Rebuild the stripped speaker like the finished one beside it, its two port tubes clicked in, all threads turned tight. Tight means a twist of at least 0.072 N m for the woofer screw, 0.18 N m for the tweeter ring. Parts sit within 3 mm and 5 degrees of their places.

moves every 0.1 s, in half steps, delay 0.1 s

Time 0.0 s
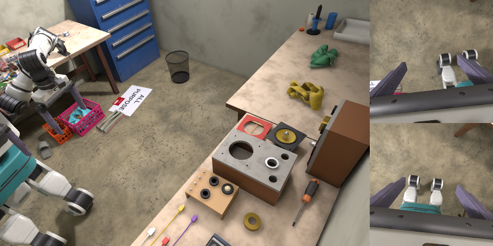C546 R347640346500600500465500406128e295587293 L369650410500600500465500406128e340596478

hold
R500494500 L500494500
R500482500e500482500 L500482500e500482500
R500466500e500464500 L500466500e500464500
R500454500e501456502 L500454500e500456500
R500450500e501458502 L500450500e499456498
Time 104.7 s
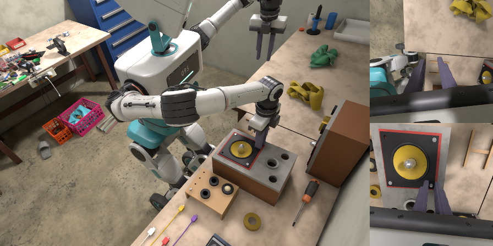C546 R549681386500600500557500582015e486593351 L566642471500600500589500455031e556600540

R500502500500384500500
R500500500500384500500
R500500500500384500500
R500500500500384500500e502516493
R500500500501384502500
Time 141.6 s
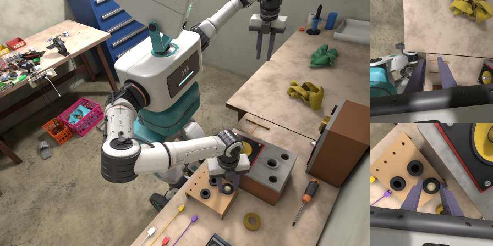C546 R514699352500600500599500510043e451603324 L566642471500600500589500455031e556600540

hold
R500486500
R500466500
R504438501
R509416504
R527404509
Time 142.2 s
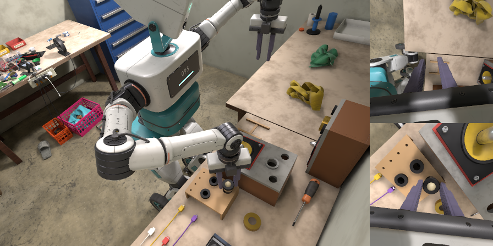C546 R515689353500600500599500510043e449601324 L566642471500600500589500455031e556600540

R550406516
R575424524
R593446531
R605470537e592486552
R607488536
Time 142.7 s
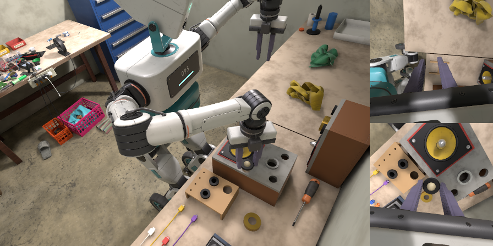C546 R534669359499600500599501510043e461592332 L566642471500600500589500455031e556600540

R597504532
R583518526
R552524515
R522526507
R506518498
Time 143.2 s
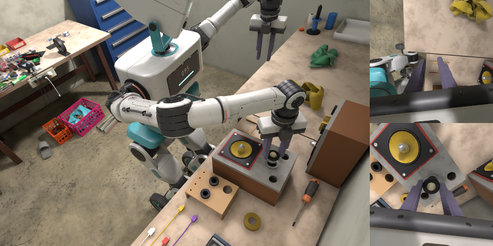C546 R555672366499600500599501510043e483596346 L567642471500600500589500455031e556600540

R501506498
hold
R500500500
hold
R500504500
R500510500
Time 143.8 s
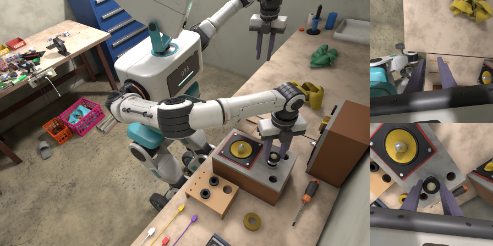C546 R555673366500600500599500510043e483597346 L566642471500600500589500455031e556600540

R500518500
R498526501
R498530501
R499528498
R499516498
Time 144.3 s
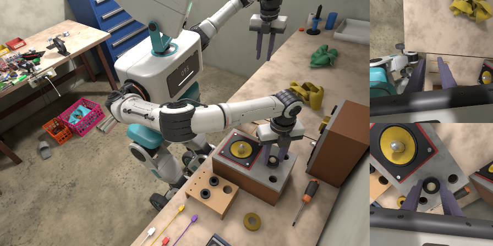C546 R555680366500600500599500510043e484599345 L566642471500600500589500455031e556600540

R500504500
hold
hold
R500500500500500500511
hold
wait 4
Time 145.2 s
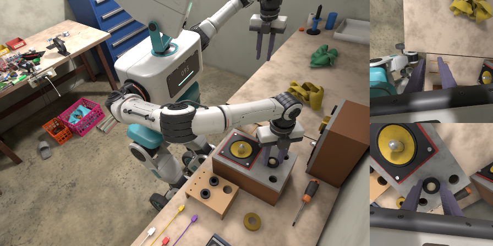C546 R555681366500600500599500510044e484600345 L566642471500600500589500455031e556600540

hold
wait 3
R500486500
R499470498500494500500
R489462480500468500500
R476466457500438500520
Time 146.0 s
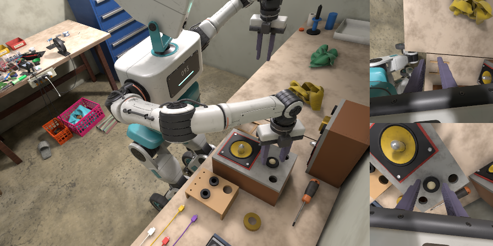C546 R555678366500600500599500512054e483599345 L566642471500600500589500455031e556600540

R462478434500416500500
R453494417500402500500
R450510412500396500500
R450522412500396500500e443522455
R453538417500396500500e451524463
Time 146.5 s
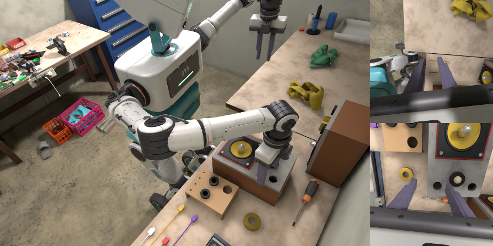C546 R544674347500600500560500580074e470601333 L566642471500600500589500455031e556600540

R458554426501396502500
R466572441501394502500
R475582453500396500500
R484584469498406499500
R492576484498420499500
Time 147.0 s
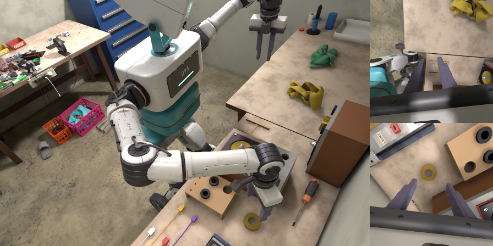C546 R534690329500600501465499594074e460612325 L566642471500600500589500455031e556600540

R497556495500442500500
R499534498500464500500
R500514500500482500500
hold
hold
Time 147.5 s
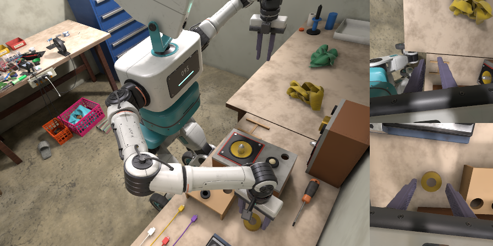C546 R532703326500600500425500567074e459619324 L566642471500600500589500455031e556600540

R500516500
R500532500
R500538500
R500534500
R500520500
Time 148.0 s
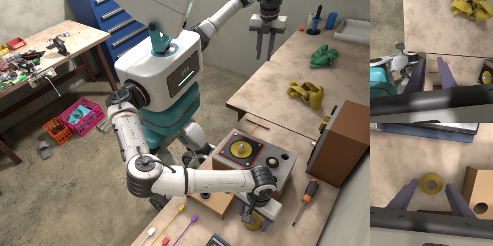C546 R532709326500600500425500567074e460622324 L566642471500600500589500455031e556600540

hold
hold
R500500500500502500479
hold
R500500500500500500500
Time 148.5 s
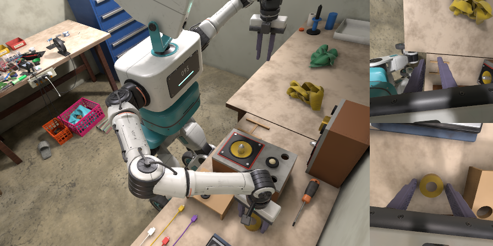C546 R532712326500600500426500567074e460623324 L566642471500600500589500455031e556600540

hold
hold
hold
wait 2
R500488500500492500500
R500470500500480500500e494478500
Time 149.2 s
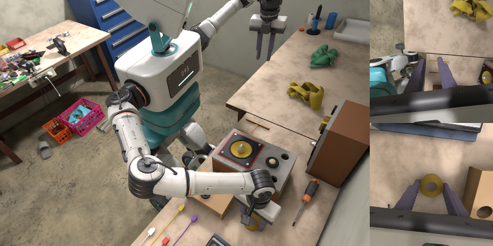C546 R532711326500600500425500566057e460623324 L566642471500600500589500455031e556600540

R501442502500456500500
R504420507500430500500
R510404516500410500500
R515396525501400502500
R523398541501394502500
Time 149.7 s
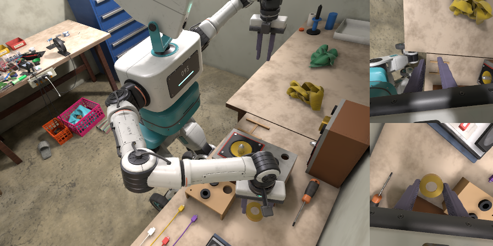C546 R534691329500600500401500511057e459615324 L566642471500600500589500455031e556600540

R531408556500394500500
R539428570500394500500e545466530
R547446583500394500500
R553464590500394500500
R554482593500396500500
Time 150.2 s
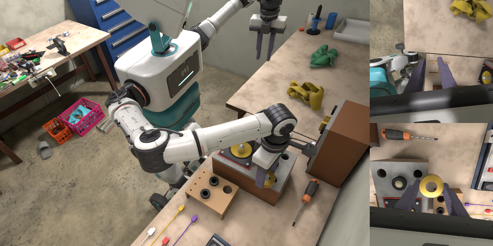C546 R544670347500600500439500421057e469606331 L566642471500600500589500455031e556600540

R548502587500404500500
R539516570500418500500
R526524543501444498500
R510526516501470498500
R501516504500488500500
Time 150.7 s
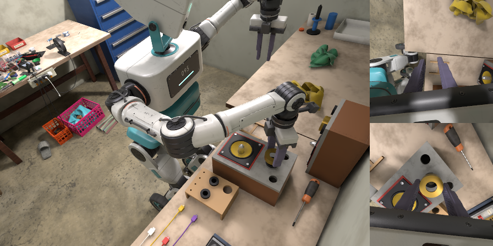C546 R555673366500600500508500400057e483608341 L567642471500600500589500455031e556600540

R500506500500498500500
hold
R499498498500500500500
hold
R500500500
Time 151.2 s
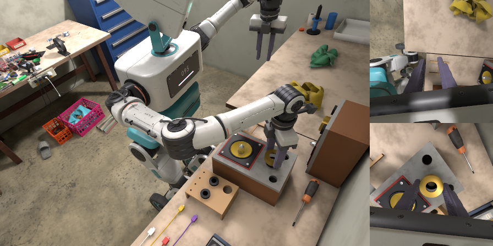C546 R555674366500600500511500401057e484610341 L566642471500600500589500455031e556600540

R500504500
R499508498
R501514498
R500522500
R500526500
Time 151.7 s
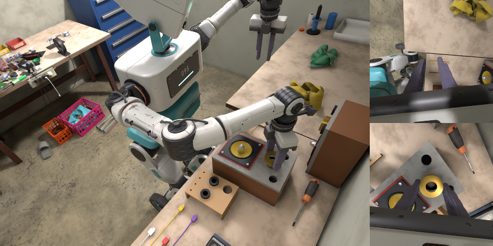C546 R555677365500600500511500401057e484610341 L566642471500600500589500455031e556600540

R500524500
R500514500
hold
hold
R500504500500550500504e501492502
R500504500500600500500
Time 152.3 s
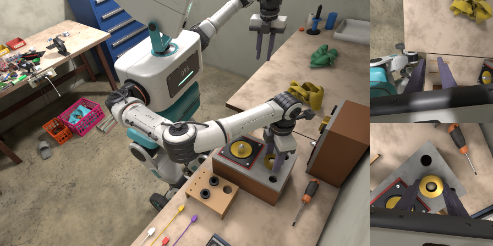C546 R555680366500600500511500401057e484613341 L566642471500600500589500455031e556600540

R500504500500616500500
R500504500500618500500
R500504500500618500500
R500504500500618500500e501486504
R499504498500618500500
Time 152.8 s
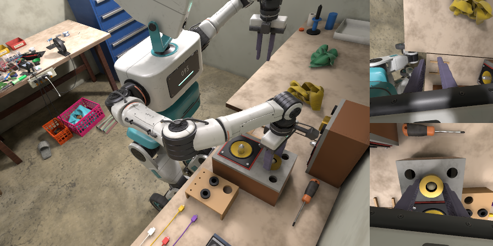C546 R555680366500600500420500440057e484610341 L566642471500600500589500455031e556600540

R499504498500618500500
R499502498500618500500
R499502498500618500500
R499502498500618500500e502484506
R499502498500616500500
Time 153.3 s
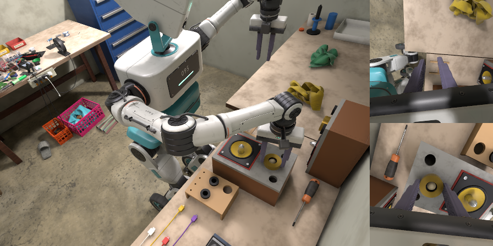C546 R555680366500600500412500547057e484607342 L566642471500600500589500455031e556600540

R499502498500616500500
R498502499500616500500
R498502501500616500500
R498502501501616502500e501480510
R498502501501618502500
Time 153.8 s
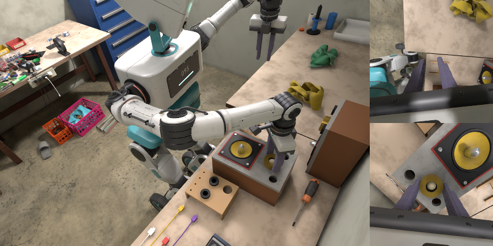C546 R555681366501600500504500600057e483603343 L567642471500600500589500455031e556600540

R498502501501618502500
R498502501500616500500
R498500501500616500500
R498500501500616500500
R498500501500616500500e504478515
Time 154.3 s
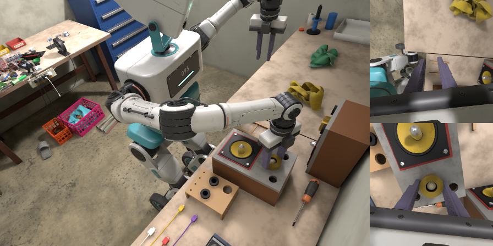C546 R555681365500600500592500540057e484598346 L567642471500600500589500455031e556600540

R500500500500616500500
R500500500500616500500
R500500500500616500500
R500500500500608500510
R500500500500568500509
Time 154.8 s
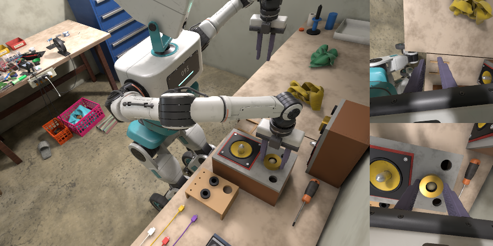C546 R555681366500600500576500435057e484593350 L566642471500600500589500455031e556600540

hold
hold
R500500500500500500500
hold
R500500500500492500500
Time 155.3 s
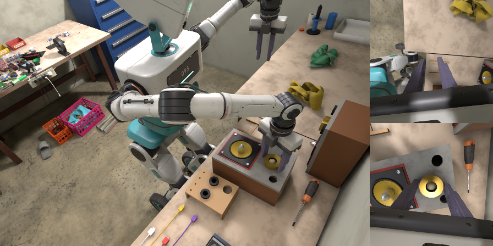C546 R555681366500600500553500415066e484591351 L566642471500600500589500455031e556600540

R500500500500450500500
R500500500500406500500
R500500500500386500500
R500500500500384500500
R500500500500384500500e499516490
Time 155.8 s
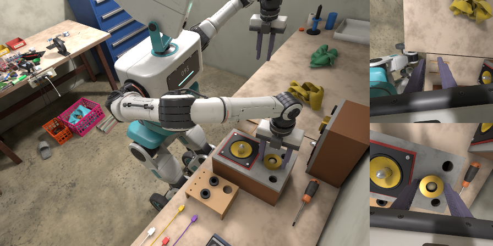C546 R555681366500600500592500460066e484595348 L566642471500600500589500455031e556600540

R500500500500384500500
R500500500500384500500
R500502500500384500500
R500502500500382500500
R500500500500382500500
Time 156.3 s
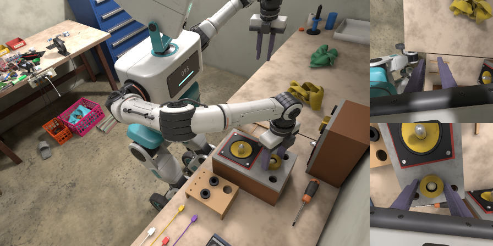C546 R555681366500600500576500565066e484600345 L566642471500600500589500455031e556601540

R500500500500384500500e500512494
R500500500500384500500
R500500500500384500500
R500502500500384500500
R502500499500384500500
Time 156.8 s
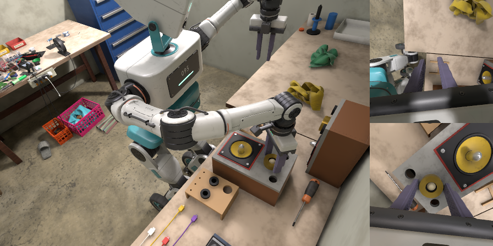C546 R555681366500600500474500597066e484604343 L566642471500600500589500455031e556600540

R500500500501384502500e502508499
R500500500500384500500
R500500500500384500500
R500500500500384500500
R500500500500382500500
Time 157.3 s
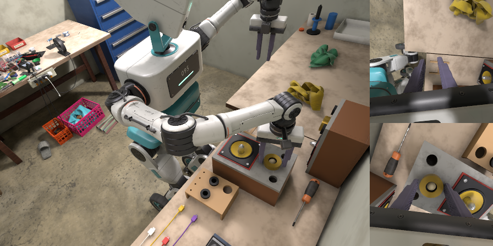C546 R555681366500600500402500519066e484608342 L566642471500600500589500455031e556600540

R500500500500382500500
R500500500501384502500
R500500500500384500500e504506501
R500500500500384500500
R500500500500384500500
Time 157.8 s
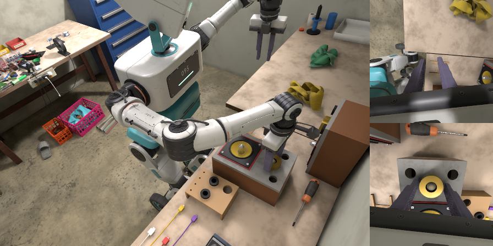C546 R555681366500600500441500420066e484611341 L567642471500600500589500455031e556600540

R500500500500392500485
R500500500500434500500
R500500500500478500500
hold
hold
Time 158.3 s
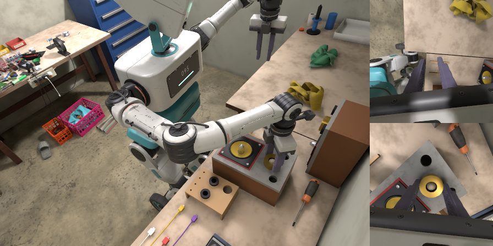C546 R555681366500600500511500401057e484613340 L566642471500600500589500455031e556600540

hold
R500500500498550501500
R500500500498600501500e501488504
R500500500500614500500
R500500500498616501500
R500500500498616501500
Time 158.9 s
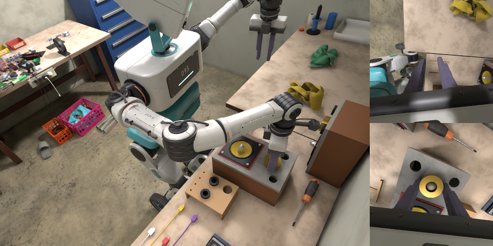C546 R555681366500600500453500412057e484611341 L566642471500600500589500455031e556600540

R500500500500616500500e501486504
R499500498500616500500
R499500498498616501500
R499500498498618501500
R499500498500618500500
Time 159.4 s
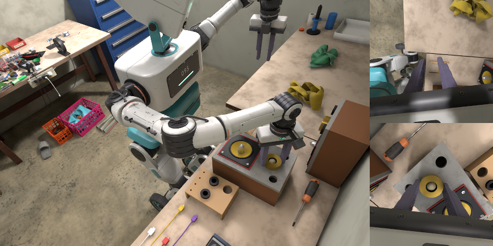C546 R555681366500600500400500503057e484608342 L566642471500600500589500455031e556600540

R499500498500616500500e502484506
R499500498500616500500
R499500498500616500500
R498500501500616500500
R498500501500618500500
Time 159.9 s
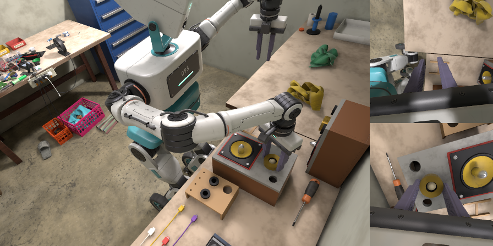C546 R555681366500600500460500592057e484605343 L566642471500600500589500455031e556600540

R498500501501618502500e501480510
R498500501501616502500
R498500501500616500500
R498500501500616500500
R498500501500616500500
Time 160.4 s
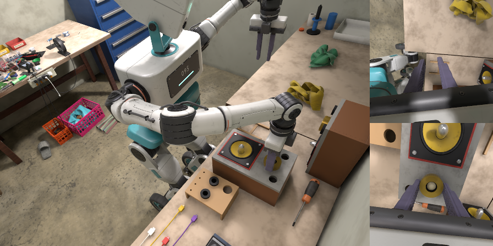C546 R555681366500600500565500576057e484600345 L567642471500600500589500455031e556600540

R498500501500616500500
R498500501500616500500e502478514
R500500500500616500500
R500500500500618500500
R500500500500618500500
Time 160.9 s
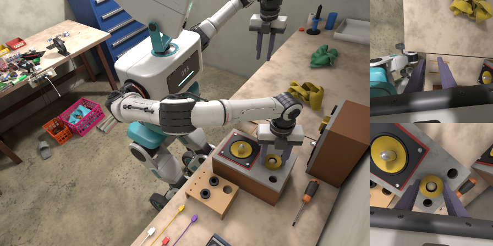C546 R555681365500600500597500474057e484595348 L566642471500600500589500455031e556600540

R500500500500608500510
R500500500500566500509
R500500500500522500500
hold
hold
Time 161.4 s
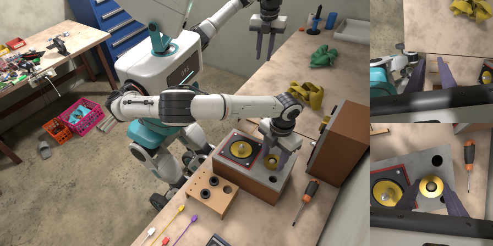C546 R555681366500600500553500415058e484592350 L566642471500600500589500455031e556600540

hold
R500500500500492500500
R500500500500450500500
R500500500500406500500
R500502500500388500500
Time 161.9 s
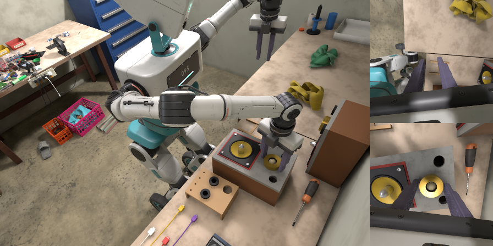C546 R555681366500600500566500425066e484593350 L566642471500600500589500455031e556600540

R500500500500384500500e499514490
R500500500500382500500
R500500500500384500500
R500502500500384500500
R500500500500384500500
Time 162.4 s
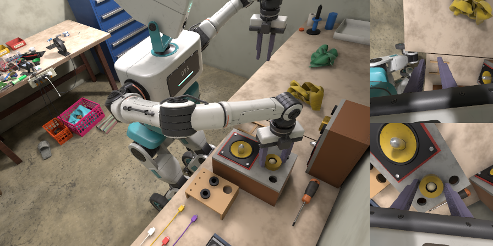C546 R555681366500600500597500526066e484598346 L566642471500600500589500455031e556600540

R500500500500384500500
R500500500500384500500
R500500500500384500500
R500500500500382500500e498510494
R500500500500382500500
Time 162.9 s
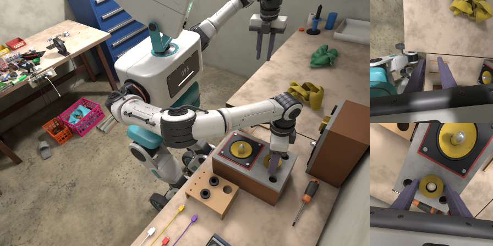C546 R555681366500600500519500598066e484603343 L566642471500600500589500455031e556600540

R500500500500384500500
R500500500500384500500
R500500500501384502500
R500500500501384502500
R500502500500384500500e501510498
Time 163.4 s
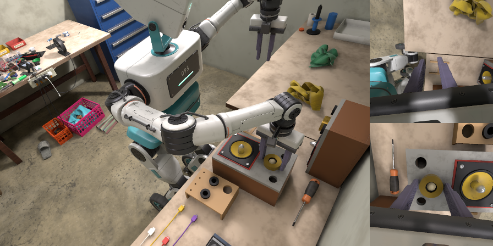C546 R555681366500600500420500559066e484607342 L566642471500600500589500455031e556600540

R500500500500384500500
R500498500500384500500
R500500500500384500500
R500502500500382500500e499506498
R500500500501382502500
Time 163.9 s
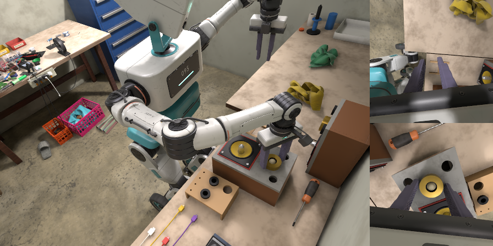C546 R555681366500600500411500454066e484610341 L566642471500600500589500455031e556600540

R500498500501384502500
R500500500500384500500
R500502500500392500485
R500500500500434500500
R500500500500478500500
